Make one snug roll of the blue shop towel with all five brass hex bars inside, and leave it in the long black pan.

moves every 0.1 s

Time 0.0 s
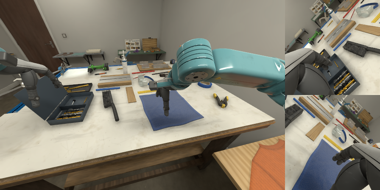C536 R521564325500600500489500599096t515488623i521606624m504606625e596529298 L416548318500600500512500401096t515512623i521394624m504394625e373536250 E494535

hold
E510500
E534500
E567500
E599500
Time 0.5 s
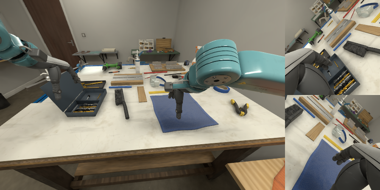C536 R538564320500600500506500600096t515488623i521606624m504606625e607529280 L434548332500600500494500400096t515512623i521394624m504394625e379536273 E504535

E621500
E628500
E620500
E597500
E562500
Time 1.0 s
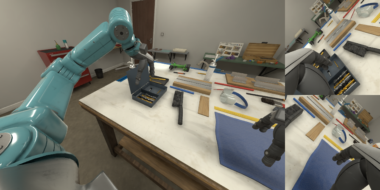C536 R585564281500600500564500577096t515488623i521606624m504606625e618529208 L508548351500600500437500423096t515512623i521394624m504394625e429536335 E540535

hold
hold
hold
hold
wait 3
Li499500500m500504500
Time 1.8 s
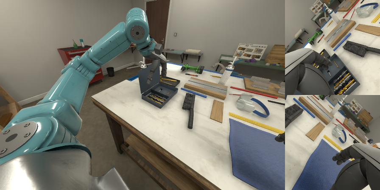C536 R589564275500600500569500573096t515488623i521606624m504606625e617529200 L517548350500600500432500427096t515512623i521394624m504394625e437536340 E544535

Li498500500m500524497
Li496500500m501550480
Li495500500m502555456
Lm501534457
Lm501512474
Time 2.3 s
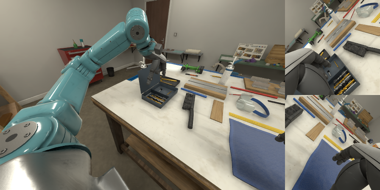C536 R589564275500600500569500573096t515488623i521606624m504606625e617529200 L517548350500600500432500427072t515512623i516396624m506455582e437536340 E544535

Lm501503492
Lm501501494
hold
Lm500500497 B501501496
B503503486
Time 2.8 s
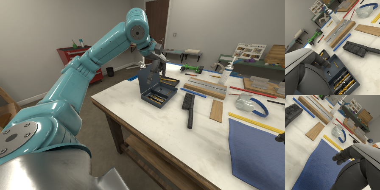C536 R589564275500600500569500573096t515488623i521606624m504606625e617529200 L517548351500600500432500427071t515512623i515396624m506456574e436536340 E544535

B506506475
B509509464
B511511454
B513512445
B515514438
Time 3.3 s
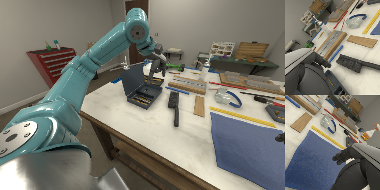C536 R589564275500600500569500573096t515488623i521606624m504606625e617529200 L517548350500600500432500427071t515512623i515396624m506456574e437536340 E544535

B517515432
B518516428
B518517425
B518517423
B519517424
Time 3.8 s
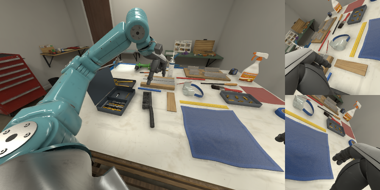C536 R589564275500600500569500573096t515488623i521606624m504606625e617529202 L517548350500600500432500427071t515512623i515396624m506456574e433536337 E544535

B518516427
B517515431
B516514437
B514513444
B511511452
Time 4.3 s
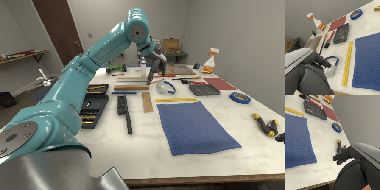C536 R589564275500600500569500573096t515488623i521606624m504606625e617529201 L517548350500600500432500427071t515512623i515396624m506456574e435536338 E544535

B509508461
B506506472
B504504484
B501502494
hold
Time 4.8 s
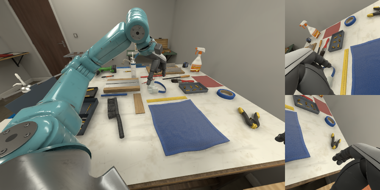C536 R589564275500600500569500573096t515488623i521606624m504606625e617529200 L517548350500600500432500427071t515512623i515396624m506456574e437536340 E544535

hold
hold
hold
hold
hold
L491502507500498501500t500497501i500504501
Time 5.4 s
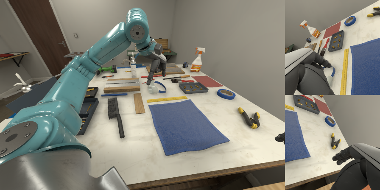C536 R589564275500600500569500573096t515488623i521606624m504606625e617529200 L517548350500600500432500427071t515512623i515396624m506456574e437536340 E544535

L482504515500496502500t500491501i500510501
L471507524500494503500t500489501i500512500
L464509529500493504500t500488500
L460509532500492504500t500493499i500502499
L458509532501492504500t500496500i500502498
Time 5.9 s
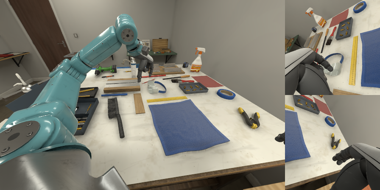C536 R589564275500600500569500573096t515488623i521606624m504606625e617529200 L501551363495600499440496420050t515498624i515410625m506456574e426538336 E544535

L457510531501491504500t500497499i500502500
L456510529500491505500t500494501i500505500m500500499
L456510528500491505500t500499499i500500499m500500499
L455510528501491505500t497500499m499500500
L454510526501491505500m500500501
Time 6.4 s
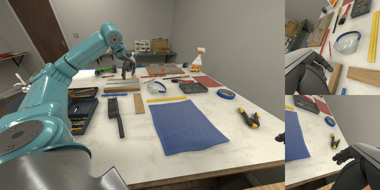C536 R589564275500600500569500573096t515488623i521606624m504606625e617529200 L477557378487599498454492411045t515494623i516412624m506456574e414540330 E544535

L454510525500491505500
L453510523500491505500
L452510522501491505500
L452510521501491504500
L452511519500492504500
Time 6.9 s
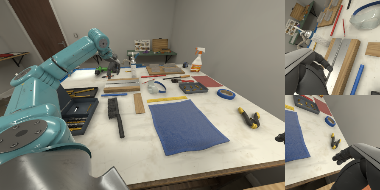C536 R589564275500600500569500573096t515488623i521606624m504606625e617529200 L454561389480598496468489406046t513495623i516411623m506456575e406540323 E544535

L451511518500492505500
L450510517501491505500
L449510515501491505500
L449510513501491505500
L449511512500491505500e493503494
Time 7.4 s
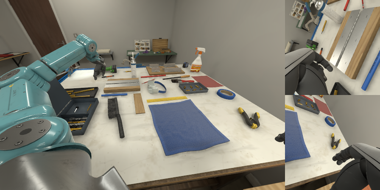C536 R589564275500600500569500573096t515488623i521606624m504606625e617529200 L425568398472596492487488402046t513495623i516411623m506456575e401539318 E544535

L449510511500491505500
L449510510500491505500
L449510508501491505500
L450510506501492505500
L454509505501493504500
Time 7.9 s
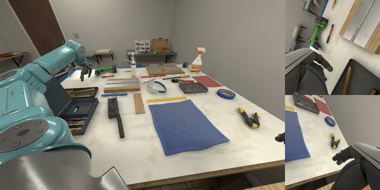C536 R589564275500600500569500573096t515488623i521606624m504606625e617529200 L397573403466593487504487401046t513495623i516411623m506456575e399540316 E544535

L464507504500494503500
L475504503500496503500
L488502502
hold
L500500500500499500500
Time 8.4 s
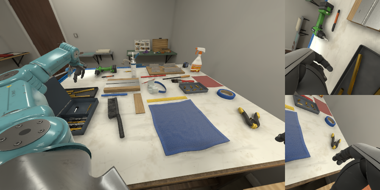C536 R589564275500600500569500573096t515488623i521606624m504606625e617529200 L386575404464592485510488401046t513495623i516411623m506456575e399540317 E544535

hold
hold
L498512502498500500500
L494525505496500501500
L491535508494500501500
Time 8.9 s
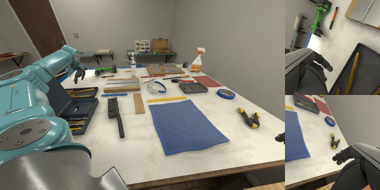C536 R589564275500600500569500573096t515488623i521606624m504606625e617529200 L384580405464591482511485402046t513495623i516411623m506456575e401540319 E544535

L490540509493499501500
L491539508494499501500
L493534506496499501500
L496524503
L498516501
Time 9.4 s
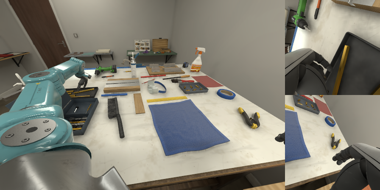C536 R589564275500600500569500573096t515488623i521606624m504606625e617529200 L380598408463589473513476404046t513495623i516411623m506456575e410545327 E544535

L499512499
L501510498
L502505493
L502501487
L501500484
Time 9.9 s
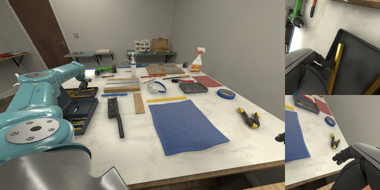C536 R589564275500600500569500573096t515488623i521606624m504606625e617529200 L381602405463589473513476404046t513495623i516411623m506456575e406544323 E544535

L501500485
L501500491i499501500
L501499497
L500491502
L500483503t502500498
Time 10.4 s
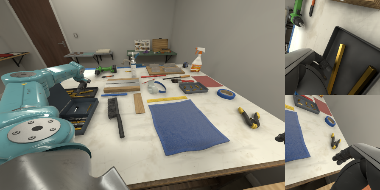C536 R589564275500600500569500573096t515488623i521606624m504606625e617529200 L381601401463589473513476404046t513495623i515411623m506456575e402542320 E544535

L499485504502498499500t503495493
L498492504504496499500t503489484
L497498504505495498500t502488486
L497501504506494498500t501490491
L497503503506493498500t501491497
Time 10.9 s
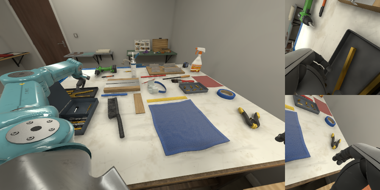C536 R589564275500600500569500573096t515488623i521606624m504606625e617529200 L380597403467591477519483403033t516482607i515412623m506456575e401541319 E544535

L497503503506494498500t501489499
L497503503507494498500t500496499i501509500m500500499
L497502503507494498500t500504500i501502497
L497503503506494498500t500501500i500506488
L497503503506494498500t501496500i501507485
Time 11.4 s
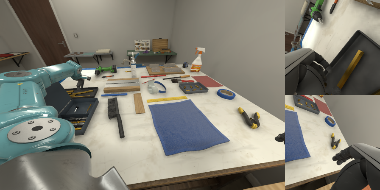C536 R589564275500600500569500573096t515488623i521606624m504606625e617529200 L379599405472595484530493405025t517477607i515417619m506456574e400541318 E544535

L497503504507494498500i501509489
L497503503506494498500i501509495
L498502503505494498500i501506499
L498502502505495499500t499507501i501505500
L499501501t499510500i501505500
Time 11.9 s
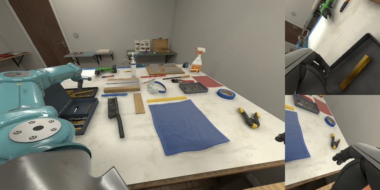C536 R589564275500600500569500573096t515488623i521606624m504606625e617529200 L378600407477597492540502408015t518473607i517430608m506456574e399540317 E544535

L499500500501499500500t499507500i500503500
Lt500491497i501508497m500500499
Lt500498500i500502500m500500501
Lt500496500m500500501
Lt501498501
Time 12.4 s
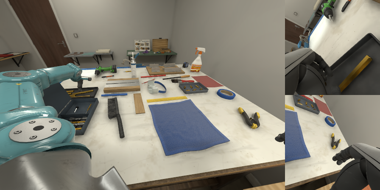C536 R589564275500600500569500573096t515488623i521606624m504606625e617529200 L377600407477597492541503409014t517475606i518435607m506456574e399540317 E544535

hold
Lt500494498i501507497m500500498
L500502500t500499500i500501500m499500500
L500510499500501500500i500499500m500500501
L499518498500502500500m500500501
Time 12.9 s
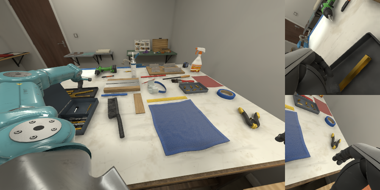C536 R589564275500600500569500573096t515488623i521606624m504606625e617529200 L377602407477597492540503409009t517470606i518437607m506457574e399541317 E544535

L499518498500502500500
L500514499
L500512499
L500510500
L500506500
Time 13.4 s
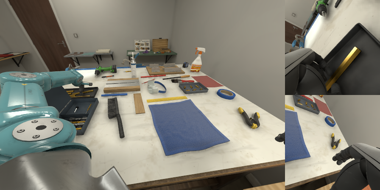C536 R589564275500600500569500573096t515488623i521606624m504606625e617529200 L377609407476597493539503408010t518471607i518435607m506456574e400542318 E544535

hold
hold
L500501500t500501500
L500502500
hold
hold
L500502500i500499501
L500503500t500501501
hold
Li499499501
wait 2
Lt500496501i500504501
hold
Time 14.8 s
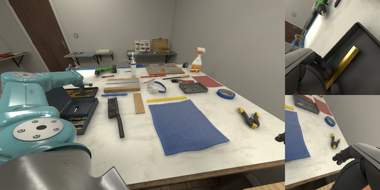C536 R589564275500600500569500573096t515488623i521606624m504606625e616529200 L377610407477597493539503408008t517470606i518437608m506457574e400542318 E544535

L500503500i500505500
Lt501497500i500499500
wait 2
Lt501501500i500502500
Lt501498498i501506498m500500497
Lt501495497i501508497
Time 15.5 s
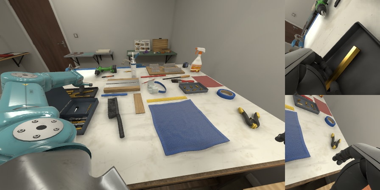C536 R589564275500600500569500573096t515488623i521606624m504606625e617529200 L377610407477597493539503408004t517466605i518439607m506457573e400542318 E544535

Lm500500497
Lt501494498i501507498m500500497
Lt501494498m500500497
Lm500500497
Lt501493498i501507498m500500497
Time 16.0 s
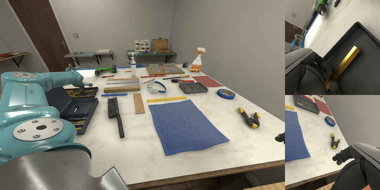C536 R589564275500600500569500573096t515488623i521606624m504606625e617529200 L377610407477597493539503408002t518465605i518441606m506457568e400542318 E544535

Lt501493497m500500497
L500500500
L500495500i501507497m500500497
L501486500e495500495
L502476499t501496498i501505497m500499498
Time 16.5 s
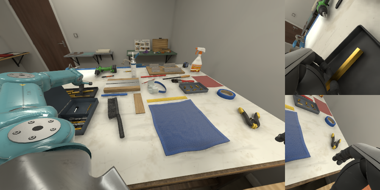C536 R589564275500600500569500573096t515488623i521606624m504606625e617529200 L378606406477597493539503408001t518465605i518441607m506456564e400542317 E544535

L507468496t500498499i500503498
L517463492500501499500t500497499i501503498m500499499
L528463489500501498500t500496498i501504498
L538467486501501497500t500495498i501505498
L546475486501501497500t500494497i501506497
